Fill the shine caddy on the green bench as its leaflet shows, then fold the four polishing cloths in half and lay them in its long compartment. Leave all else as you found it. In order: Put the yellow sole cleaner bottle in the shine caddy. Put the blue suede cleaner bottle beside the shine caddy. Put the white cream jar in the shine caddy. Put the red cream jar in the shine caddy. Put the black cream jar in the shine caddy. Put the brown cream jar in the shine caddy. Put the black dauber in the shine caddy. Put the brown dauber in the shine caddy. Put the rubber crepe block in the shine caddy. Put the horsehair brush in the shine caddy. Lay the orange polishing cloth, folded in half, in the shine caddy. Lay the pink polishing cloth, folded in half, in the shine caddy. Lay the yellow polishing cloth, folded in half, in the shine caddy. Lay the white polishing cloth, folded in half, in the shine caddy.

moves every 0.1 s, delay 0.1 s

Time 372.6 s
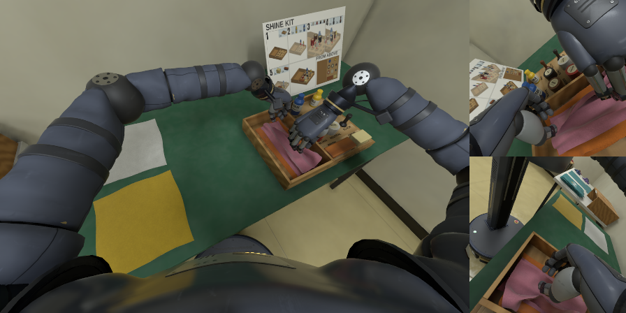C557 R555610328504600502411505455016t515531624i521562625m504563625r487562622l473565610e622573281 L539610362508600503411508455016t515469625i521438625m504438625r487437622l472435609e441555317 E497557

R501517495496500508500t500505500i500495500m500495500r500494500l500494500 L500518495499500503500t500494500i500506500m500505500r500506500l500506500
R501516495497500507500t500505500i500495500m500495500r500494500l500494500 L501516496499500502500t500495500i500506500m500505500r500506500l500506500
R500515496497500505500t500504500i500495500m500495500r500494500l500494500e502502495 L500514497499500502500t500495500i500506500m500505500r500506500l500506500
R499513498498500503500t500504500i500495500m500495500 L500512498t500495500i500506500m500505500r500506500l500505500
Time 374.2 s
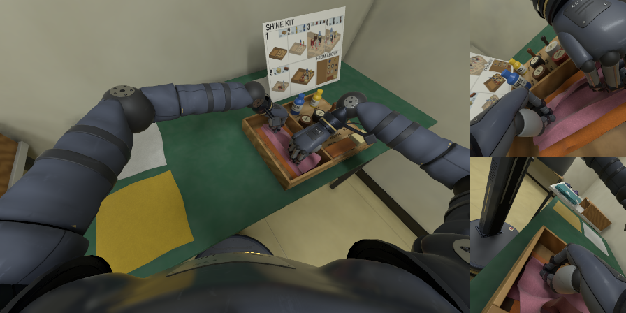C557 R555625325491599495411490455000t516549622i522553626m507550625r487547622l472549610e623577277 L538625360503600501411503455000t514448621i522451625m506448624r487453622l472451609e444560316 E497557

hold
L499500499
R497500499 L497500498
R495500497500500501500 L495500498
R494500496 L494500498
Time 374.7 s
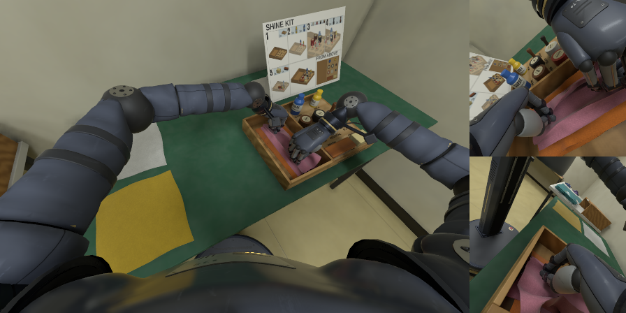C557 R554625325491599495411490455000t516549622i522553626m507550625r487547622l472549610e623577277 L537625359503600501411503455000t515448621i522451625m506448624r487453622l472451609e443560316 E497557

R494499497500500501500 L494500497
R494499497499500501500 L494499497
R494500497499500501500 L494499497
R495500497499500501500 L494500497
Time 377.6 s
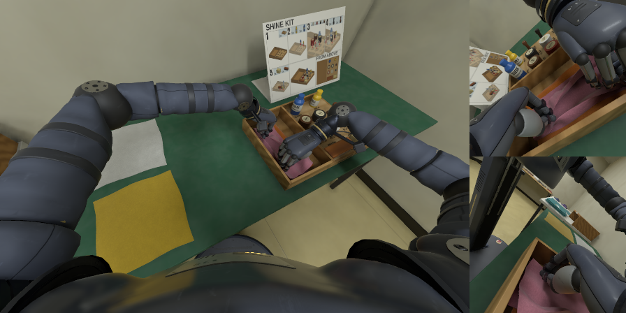C557 R544625319475596487414472457000t516549622i522553626m507550625r487547622l472549610e621581276 L526625354497600498411497455000t515448621i522451625m506448624r487453622l472451609e433558316 E497557

R500496500 L500497500
R500492500 L500493500
R500490500 L500490500
R500490500 L500489500
R500490500 L501489500e501489501
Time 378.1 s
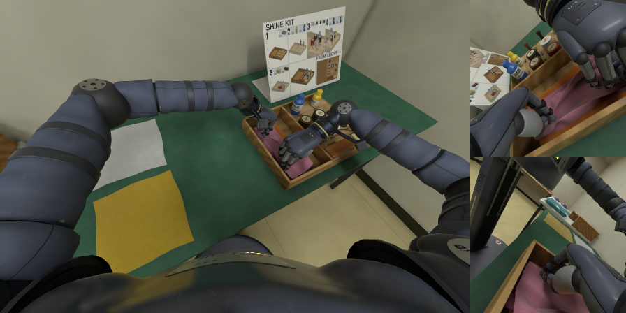C557 R544623319475596487414472457000t516549622i522553626m507550625r487547622l472549610e622581276 L526623354497600498411497455000t515448621i522451625m506448624r487453622l472451609e433556316 E497557

R500489500t506534477 L501489500t506469478i496521488r500499500e502490501
R501488500501500499500t503522486i498485492m497495496r500505500l499504500 L501488500t504480487i497513493m499506496r500495500l499495500
R501488500t500497498i500502498m497508500r499515501l498512501 L501488501t502505500i498497499m498494500r500490500l499489501
R501488500501500498500t498477502i499514501m498515502r499517500l500517500 L501488502t499525503i499484502m499485502r500479502l500483500
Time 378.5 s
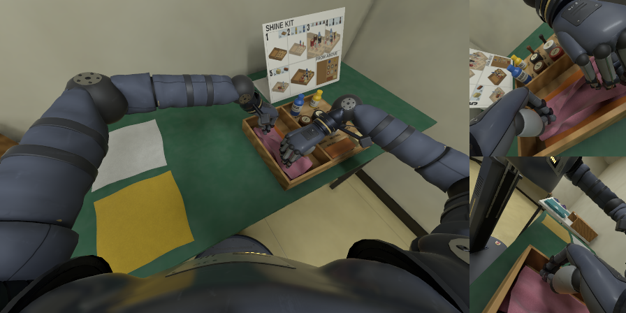C557 R544618319476596488414474457000t515550621i525552625m505550624r487549622l472551610e622579276 L527618354497600498411497455000t515447620i524451624m505448624r487451622l472449609e433553316 E497557

R502487501501500496500t499475503i497516502m499511501r501511499 L502488503t499527503i499484502m498485502r500484500
R503487502502500495500m499511501r501508499 L502487503500500499500t500524504i501486502m499489502r500491499l501493499
R504487501503500495500i499504500l501505499 L503486503501500498500i500494500r500498499l501495499
R504486501503500495500m500504500 L503486504i499498500l501497500
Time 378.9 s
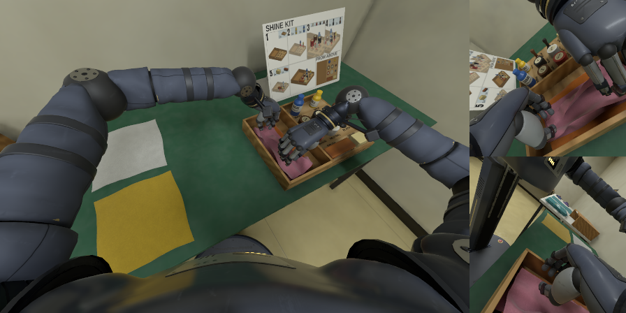C557 R545613319482598491413479456024t514527623i522568627m503565625r487565621l472567610e623576277 L528613355498600499411498455024t514472623i523434626m503433626r487433622l472434609e433551316 E497557

R503486501503500495500t500500501l500502500 L503487504501500499500
R502491501502500496500 L502491503i499500500l500499500
Rt501501501i499499499m501500500 Lt501499501i499501499m501500499
hold
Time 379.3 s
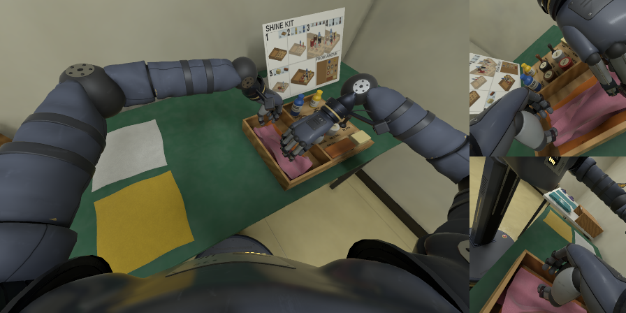C557 R547608320488599494411487456026t514526624i522567626m503567625r487567621l472569609e623574278 L529608356499600500411499455026t514474624i522433626m503433626r487433622l473431609e434550316 E497557

hold
hold
R502504507502500495500t500496500i500505500m500504500r500504500l500504500 L502505498501500499500t500504500i500495500m500496500r500495500l500496500
R504508515504500490500t500495500i500506500m500505500r500506500l500506500 L505510497501500498500t500506500i500494500m500495500r500494500l500495500
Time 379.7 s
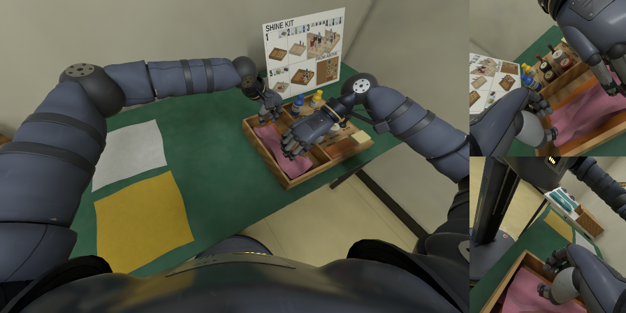C557 R547609320489599494411487456026t515526625i521567625m504568625r487567621l472569609e623574278 L529609356499600500411500455025t515473624i521434625m504433625r487433622l472430609e434550316 E497557

R504510517505500489500l500505500 L506513497501500497500t500505500
R504510516505500490500r500502500 L505512497l500498500
R504510513505500491500 L504512496501500498500
R504510510504500493500 L504511497e502505500
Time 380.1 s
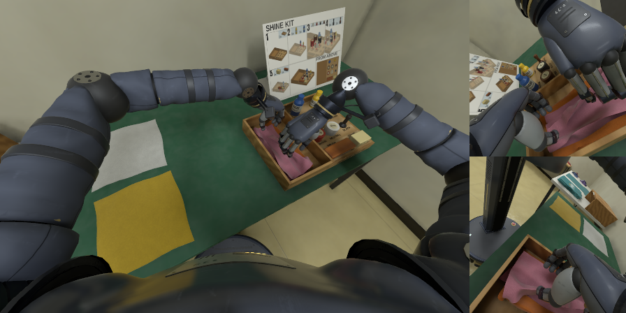C557 R550614328506600502411506455036t515522625i521572625m504572625r487573621l472575609e619575284 L532614355503600501411504455035t515479624i521428625m504428625r487427622l472426609e434554316 E497557

R503510507503500495500 L503511498e502503500
R501510505502500497500e499500503 L502510499500500499500e502504500
R500510502501500498500 L501510499
R500509501 L500510500
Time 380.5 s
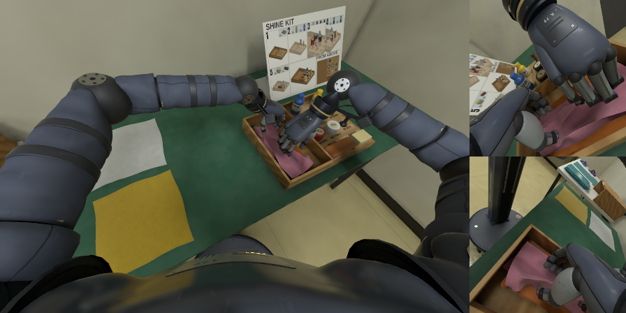C557 R550616330511599505411512456036t515522625i521572625m504572625r487573621l472575609e618575285 L532618354504600502411505455036t515479624i521428625m504428625r487427622l472426609e435554316 E497557

R500510499 L500511499
R500509500 L500510500
R500510500 L500509501
R499509500 L500509500
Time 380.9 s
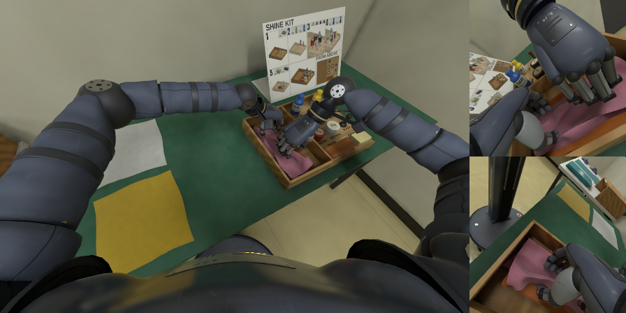C557 R551621331511599505411513456036t515522625i521572625m504572625r487573621l472575609e618576285 L532623354504600502411505455036t515479624i521428625m504428625r487427622l472426609e435558316 E497557

R500506499
hold
R500500500
hold
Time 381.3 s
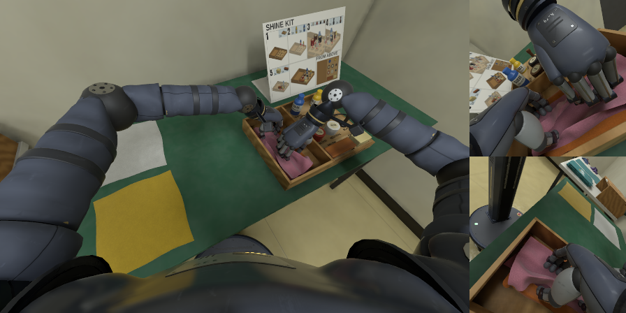C557 R551623330511599505411512456036t515522625i521572625m504572625r487573621l472575609e618576285 L533624354504600502411505455036t515479624i521428625m504428625r487427622l472426609e436559316 E497557

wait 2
L499500500
L499500501
hold
L500500500
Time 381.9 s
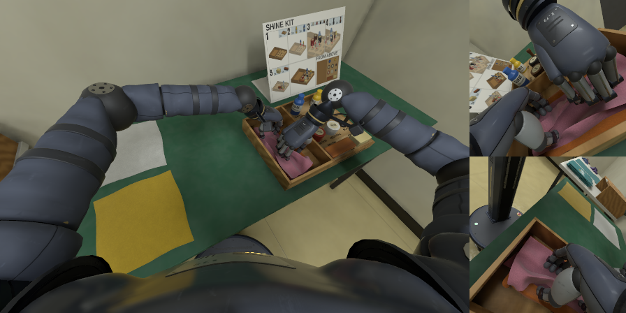C557 R551623330511599505411512456036t515522625i521572625m504572625r487573621l472575609e618576285 L532624355504600502411505455036t515479624i521428625m504428625r487427622l472426609e435559316 E497557

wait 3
Rt500504500i500499500m500499500r500498500l500497500 Lt501494499i500502500m500501500r500506500l500505500
Rt501511498i500495499m500497499 Lt502484497i499507499m500504499
Rt500504500i500498500m500499500r500498500 Lt502475493i499512497m500507498
Rt500498500i500499500m500499500 Lt502478493i500512497m500507498r500503500l500503500
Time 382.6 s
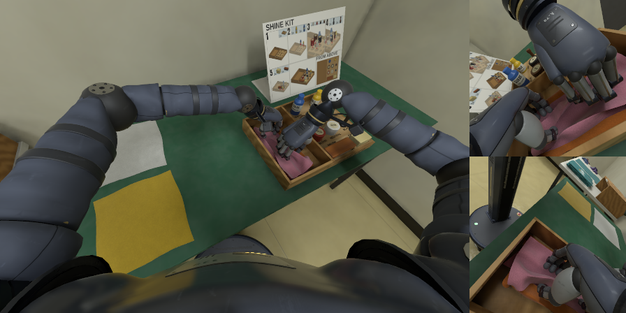C557 R551623330511599505411512456026t516529624i521569625m504570625r487571621l472572609e618576285 L532624355504600502411505455016t516464622i520435624m504432624r487433622l472430609e435559316 E497557

Rt499498500i500501500r500497500l500498500 Lt501487496i500508498m500505499r500503500l500504500
Rt500507498i500497499m500498499 Lt498518506i500494503m500498502r500499500l500499500
Rt500501500i500498500m500497500 Li500492503
Rt501508498i500496499m500497499
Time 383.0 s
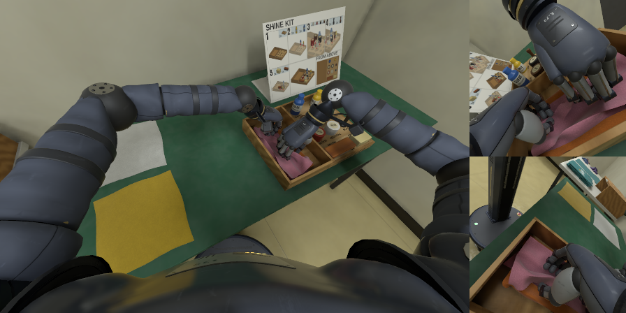C557 R551623330511599505411512456023t515530623i521568625m504569625r487568621l472570609e618576285 L532624355504600502411505455018t515467623i521435625m504433625r487433622l472431609e435559316 E497557

Rt502518494i500490498m500495499r500497500l500496500
Rt500500501i500501500m499500500
Rt500506499i500497500m500497500r500496500l501496500 Lt500498500i500502500m500503500r500502500l500503500
Rt499491503i500504502m500501501r500497500l501497500
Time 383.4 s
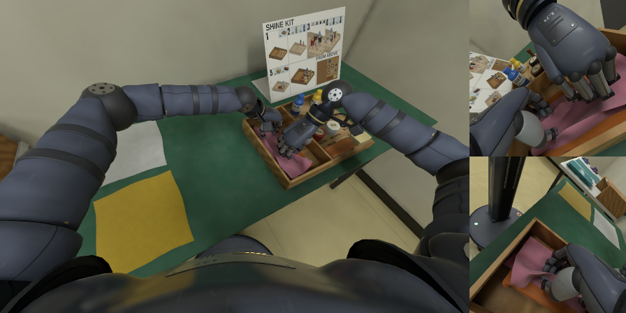C557 R551623330511599505411512456014t516537622i521565624m504566624r487565621l472567609e618576285 L532624355504600502411505455025t515473625i521434625m504433625r487433622l472430609e435559316 E497557

Rt500506498i500495499m500497499r500497500l500497500
Rt501515494i500491497m500495498r500497500
Rt503526488i499484495m500492497l500498500 Lt501496499i500501500m500501500r500506500l500506500
Rt503522489i499487496m501493498 Lt501487496i500506498m500503499
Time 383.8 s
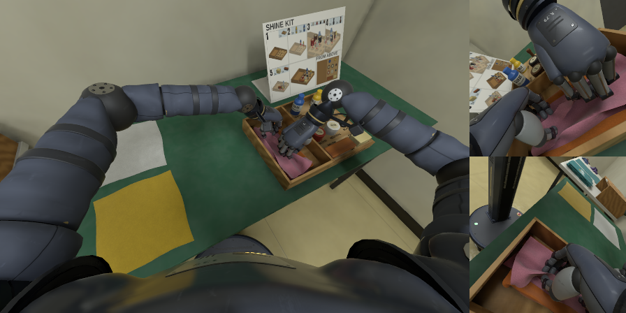C557 R551623330511599505411512456000t516546619i521559623m504561623r487561621l472564609e618576285 L532624355504600502411505455020t515471625i521435625m504436625r487436622l472434609e435559316 E497557

Rt503516492i499488496r500498500l500498500 Lt500496499i500502500m500501500
Rt503512495i500489496m500497500r500498500l500498500 Lt501489497i500506499m500503499r500502499
Rt502506498i500492497m500498500r500497500l500497500 Lt502483494i500509497m500505498
Rt501501501i500494499m500499501 Lt500502501i501500500m500501500r500501500l501501500
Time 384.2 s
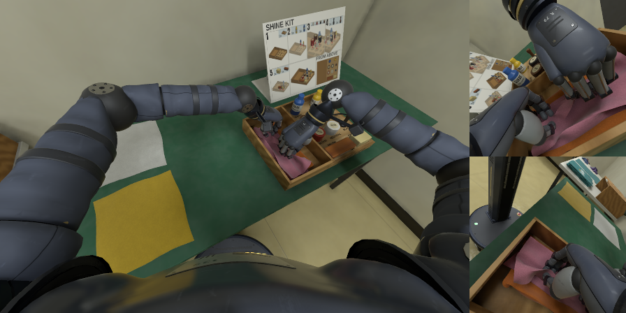C557 R551623330511599505411512456000t515548619i521560624m504559623r487559621l472561609e618576285 L532624355504600502411505455001t516457621i521443624m504439624r487441621l472439609e435559316 E497557

Rt502511495i500488496m500496499r500498500l500498500 Lt500497499i500503499m500503499r500503500l500503500
Rt505525486i499480492m500491497 Lt499507504i500499502m500502501r500505500l500505500
Rt505528483i499478491m500490496r500498500l500498500 Lm500503501r500505500l500505500
Rt505528482i499478490 Lt499504503i500500502r500505500l500505500
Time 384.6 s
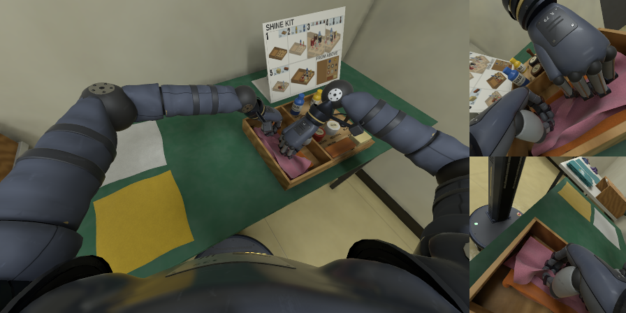C557 R551623330511599505411512456000t515549620i521560625m504558624r487557621l472559609e618576285 L532624355504600502411505455003t515460623i521442625m504442625r487445622l472443609e435559316 E497557

Ri498477490m501490496r500498500l500498500 Lt500498501i500504500m500504500r500505500l500505500
Rt505527482r500498500l500498500 Lt500496500i500506500m500505500r500505500l500505500
Rt505526483m501489496 Lt500495500i500506500r500505500l501505500
Lt500495500i500506500m500504500
